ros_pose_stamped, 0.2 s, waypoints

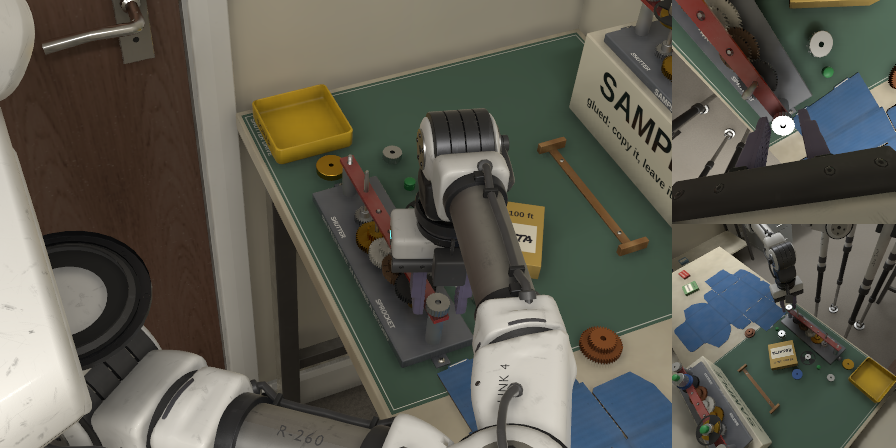R 611 66 82, 1 -1 -100, 92 -38 1, 34. Base. Camera 246 -487 908, 27 62 -74, 92 -39 1
pose: {position: {x: 0.6107, y: 0.0659, z: 0.0821}, orientation: {x: 0.832, y: 0.555, z: 0.000, w: 0.006}}
gripper: {position: 0.0343}
base: {forward: 0.0000, left: 0.0000, turn_left: 0.000}

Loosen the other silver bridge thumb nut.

pose: {position: {x: 0.6098, y: 0.0664, z: 0.0820}, orientation: {x: 0.940, y: 0.342, z: -0.001, w: 0.006}}
